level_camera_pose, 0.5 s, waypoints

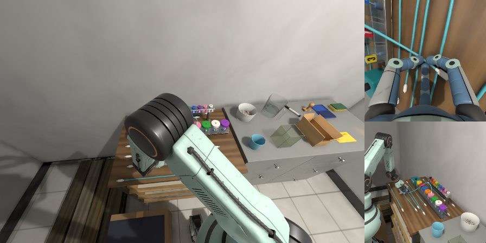R -117 729 334, 16 84 52, -24 55 -80, 7, tips 0 -12 144, 9 5 143, -10 5 143. Base. Head -6 50. Camera 1552, 0 77 64, 100 0 0
R471682333516584552476555420007t500500500i500500500m500500500 B500500500 E500500

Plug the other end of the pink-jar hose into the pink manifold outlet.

R471685334516584553476555420019t500496502i506503503m494505504
